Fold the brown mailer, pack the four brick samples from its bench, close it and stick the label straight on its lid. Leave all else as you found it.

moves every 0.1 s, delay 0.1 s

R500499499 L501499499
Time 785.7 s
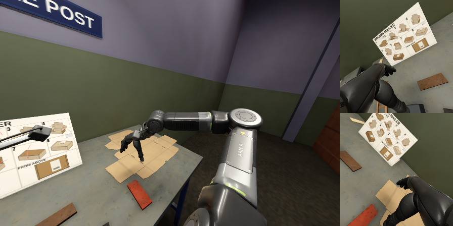C517 R467593362500600500409500541096t515488623i521606624m504606625r487607622l472604602e565531338 L410579291500600500591500459096t515512623i521394624m504394625r487393622l472396602e411571215 E434514

R501496499 L501496498
R501490498e504503504 L501489498e504492501
R502481498501500501500e506501506 L502480498501500501500e508485500
R501473498e507498508 L502473498e512480501
R502469499e504494508 L502469498e513480503
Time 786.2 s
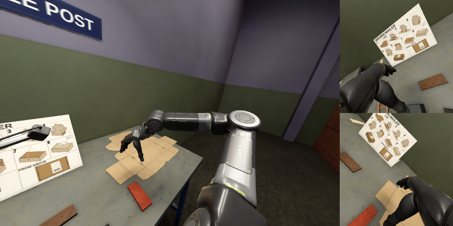C517 R466592363500600500409500541096t515488623i521606624m504606625r487607622l472604602e565535339 L408579291500600500591500459096t515512623i521394624m504394625r487393622l472396602e410571216 E434514

R500469498e502494508 L501470499e513480504
R499472499e501492506 L500473499e512480503
R499476499e501492505 L499477499e510481502
R500479499e501491505 L499479499e509482502
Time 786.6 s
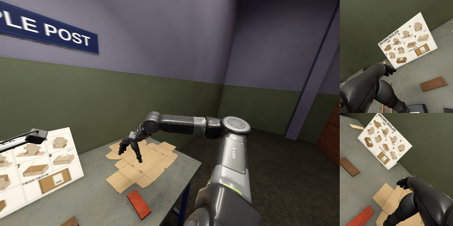C516 R459592366499600500409499541096t515488623i521606624m504606625r487607622l472604602e559543346 L402578294499600500591501459096t515512623i521394624m504394625r487393622l472396602e409573219 E434514

R500478498e500492505 L500478499e510482502
R500476499e500491505 L500477499e510481502
R499474499500500500500e499491505 L500476499500500500500e510481503
R500478499e498493504 L500479498e510483503
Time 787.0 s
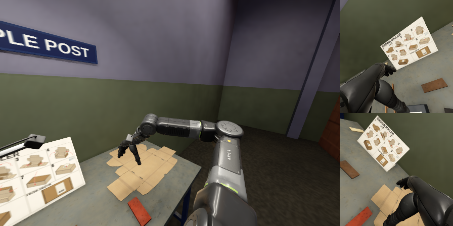C515 R454593368499600500409499541096t515488623i521606624m504606625r487607622l472604602e554549349 L397579296499600500591501460096t515512623i521394624m504394625r487393622l472396602e408575222 E434514

R499480499e498493504 L500480499e510485504
R499483499e499492503 L499484499e510489504
Re499494502 L499491499e510496505
Le507501504
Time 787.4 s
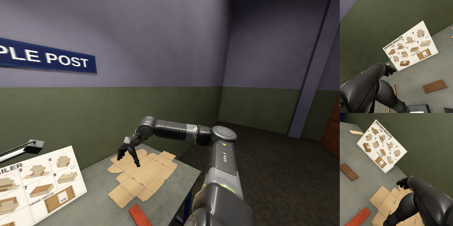C515 R451595369499600500409499540096t515488623i521606624m504606625r487607622l472604602e551556352 L393581297500600500591500459096t515512623i521394624m504394625r487393622l472396602e408580224 E434514

R500499498500500499500
hold
L501498499500500500500
hold
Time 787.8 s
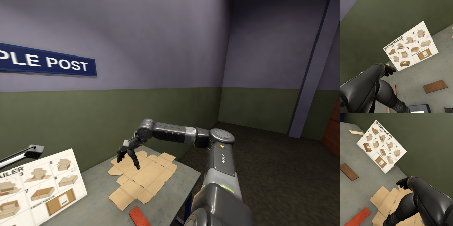C515 R450596369500600500409500540096t515488623i521606624m504606625r487607622l472604602e550558353 L393583297500600500591500460096t515512623i521394624m504394625r487393622l472396602e409582224 E434514

R500498499
B501497499
B502491497
L500499500 B504485496
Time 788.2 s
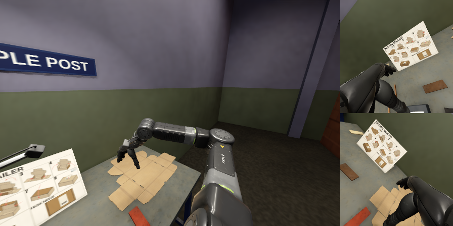C514 R450596370500600500409500540096t515488623i521606624m504606625r487607622l472604602e550558354 L393583298500600500591500460096t515512623i521394624m504394625r487393622l472396602e409582226 E434514

B506479494
B508474492
B510468490
B511464489
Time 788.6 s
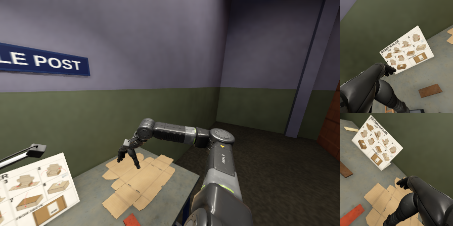C515 R450596370500600500409500540096t515488623i521606624m504606625r487607622l472604602e550558353 L393583298500600500591500460096t515512623i521394624m504394625r487393622l472396602e409582226 E434514

B512459488
B513454486
B513451485
B514447484
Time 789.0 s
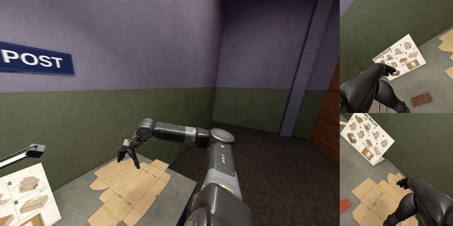C515 R450596370500600500409500540096t515488623i521606624m504606625r487607622l472604602e550558353 L393583298500600500591500460096t515512623i521394624m504394625r487393622l472396602e409582225 E434514

B516444483
B517442482
B517441482
B516440482
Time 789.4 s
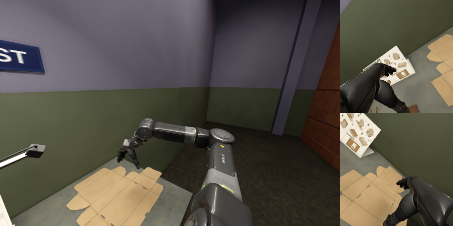C515 R450596369500600500409500540096t515488623i521606624m504606625r487607622l472604602e549558350 L393583298500600500591500460096t515512623i521394624m504394625r487393622l472396602e408582221 E434514

B517438481
B517439482
B517439482
B517439482
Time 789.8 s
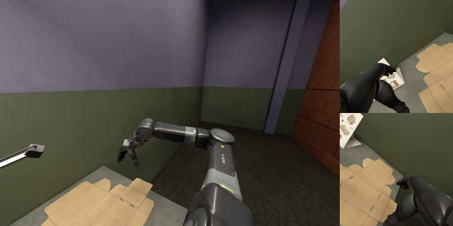C515 R450596369500600500409500540096t515488623i521606624m504606625r487607622l472604602e550558353 L393583298500600500591500460096t515512623i521394624m504394625r487393622l472396602e409582225 E434514

B516442482
B516445483
B515447484
B514451485
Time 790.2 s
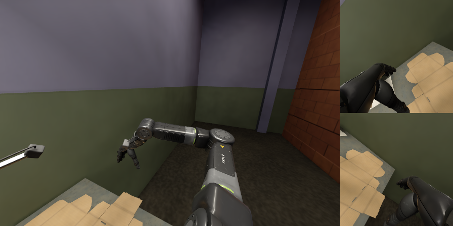C515 R450596369500600500409500540096t515488623i521606624m504606625r487607622l472604602e550558352 L393583297500600500591500460096t515512623i521394624m504394625r487393622l472396602e408582224 E434514

B513455486
B512459487
B510463489
B509468491
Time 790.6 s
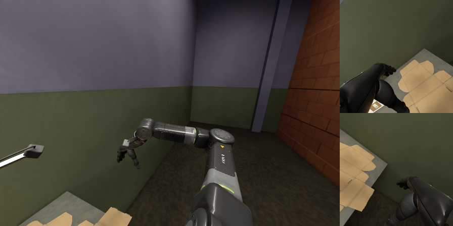C515 R450596369500600500409500540096t515488623i521606624m504606625r487607622l472604602e550558352 L393583297500600500591500460096t515512623i521394624m504394625r487393622l472396602e409582224 E434514

B507475492
B506480494
B504486496
B503492498
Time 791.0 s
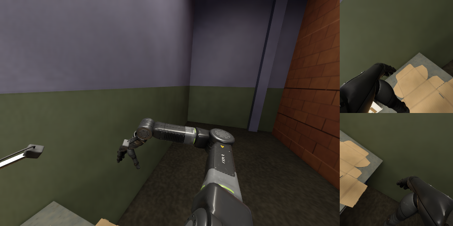C515 R450596369500600500409500540096t515488623i521606624m504606625r487607622l472604602e550558352 L393583297500600500591500460096t515512623i521394624m504394625r487393622l472396602e408582224 E434514

hold
hold
hold
hold
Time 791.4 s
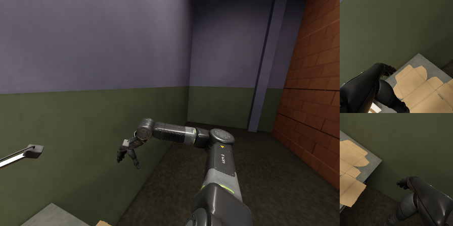C515 R450596369500600500409500540096t515488623i521606624m504606625r487607622l472604602e550558353 L393583297500600500591500460096t515512623i521394624m504394625r487393622l472396602e409582225 E434514

hold
hold
hold
hold
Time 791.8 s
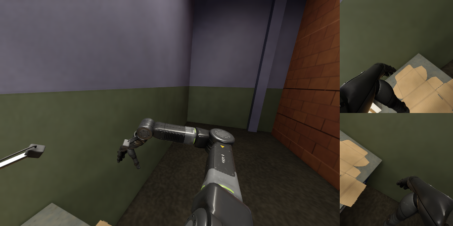C515 R450596369500600500409500540096t515488623i521606624m504606625r487607622l472604602e550558353 L393583298500600500591500460096t515512623i521394624m504394625r487393622l472396602e409582224 E434514

L500499498
E512507
R500499499 E536521
E570540
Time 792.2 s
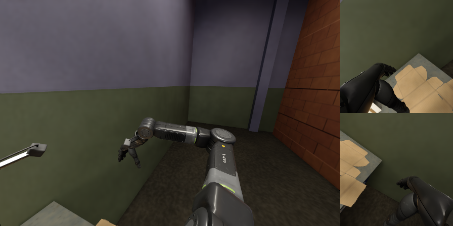C516 R456596371500600500410500544096t515488623i521606624m504606625r487607622l472604602e555557350 L396582302500600500590500456096t515512623i521394624m504394625r487393622l472396602e409582228 E436515

E603560
E631576
E648585
E651587
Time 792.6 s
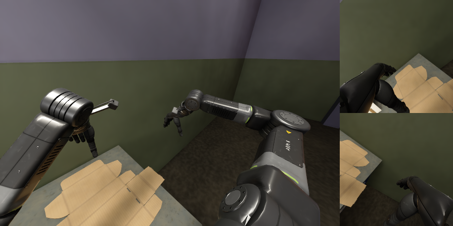C533 R528589375500600500441500581096t515488623i521606624m504606625r487607622l472604602e606551311 L442575341500600500559500419096t515512623i521394624m504394625r487393622l472396602e420575270 E464531

E643582
E621570
E589552
E553531
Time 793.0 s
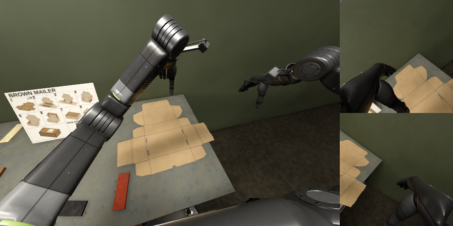C549 R596583345500600500487500599096t515488623i521606624m504606625r487607622l472604602e633544251 L505569357500600500513500401096t515512623i521394624m504394625r487393622l472396602e450568305 E492548

hold
hold
hold
hold
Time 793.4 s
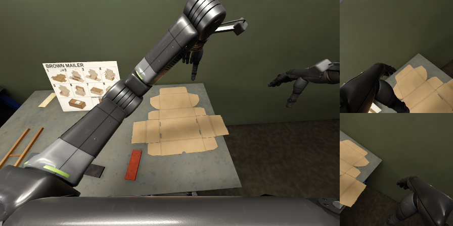C554 R610581332500600500500500600096t515488623i521606624m504606625r487607622l472604602e635543234 L521567356500600500500500400096t515512623i521394624m504394625r487393622l472396602e461567312 E500552

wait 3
Li499500500m500508500r500502501
Li497500500m500530494r500525500l501510505
Li495500500m501553474r501555484l504540505
Li495500500m502550454r502559458l507562483
Lm502529458r502537446l506551456
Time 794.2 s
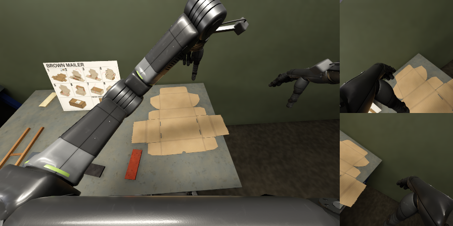C554 R610581332500600500500500600096t515488623i521606624m504606625r487607622l472604602e635543234 L521567356500600500500500400080t515512623i517395624m505439609r488437614l475424610e461567312 E500552

Lm501509476r501512463l503523457
Lr501501485l500502474
Lm500500498r500499497l500500494
Lm500500499r500500498l501500498
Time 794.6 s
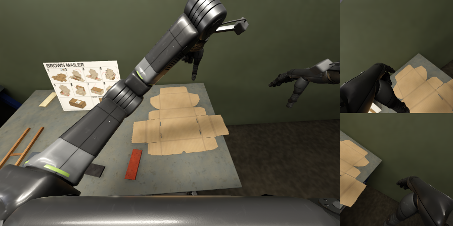C554 R610581332500600500500500600096t515488623i521606624m504606625r487607622l472604602e635543234 L521567356500600500500500400072t515512623i515395624m506457575r490460567l478461562e461567312 E500552

Rm500499500 Lr500500499l501500498
Ri498500500m500485500r500492501l500499501 Ll501500498
Ri496500500m500453485r500462496l502480507 Ll500500499
Ri495500500m501445465r502437471l505448498 Ll500499499
Rm502459453r502447450l507438471
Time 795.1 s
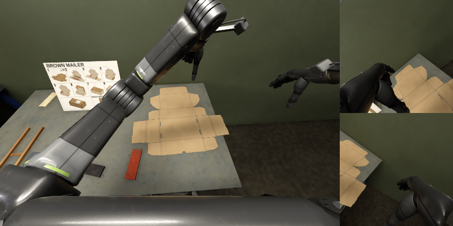C554 R610581332500600500500500600085t515488623i518605624m504571618r487580621l473591608e635543234 L521567356500600500500500400072t515512623i515395624m506456575r490460566l479462560e461567312 E500552

Ri498500500m502483465r502475452l505460452
Rr501496474l502487464
Rl500500483
Rr500500498
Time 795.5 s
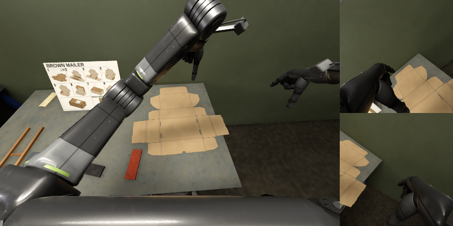C554 R610581332500600500500500600072t515488623i515605624m506544575r490540568l478538564e635543234 L521567356500600500500500400072t515512623i515395624m506456575r490460566l479461559e461567312 E500552

Rm500500499r500500498l500501497
hold
R499501500499498500500
R498504501499496499500
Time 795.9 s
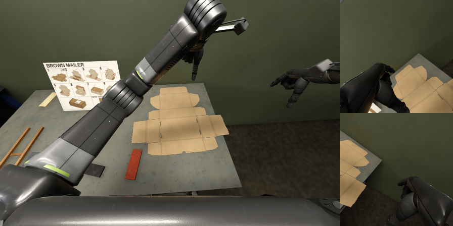C554 R610581332500600500500500600072t515488623i515606624m506543574r490540566l478539560e635543234 L521567356500600500500500400072t515512623i515395624m506456575r490460566l479461559e461567312 E500552

R497509502498492498500
R496514503497487498500
R495520504495482498500
R493524506495479498500
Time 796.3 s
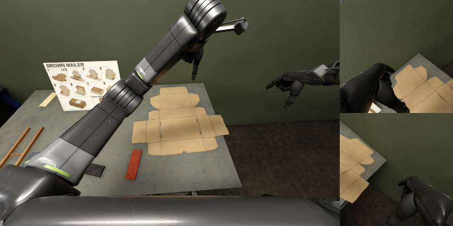C554 R609587333503600495484505599072t515488623i515606624m506543574r490540566l478539560e635551238 L521567356500600500500500400072t515512623i515395624m506456575r490460566l479461559e461567312 E500552

R489528506495475499500
R486531505496472499500e492546523
R483534504497469500500e488549523
R479536504498467502500e484550524
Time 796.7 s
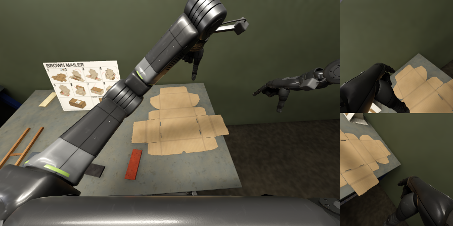C554 R605599335506599491450510586072t515488623i515606624m506543574r490540566l478539560e632568247 L521567356500600500500500400072t515512623i515395624m506456575r490460566l479461559e461567312 E500552

R475536503499466504500e480548524
R472535502501466505500e477546523
R470533501503466507500e474544521
R469530501504468508500e474538519
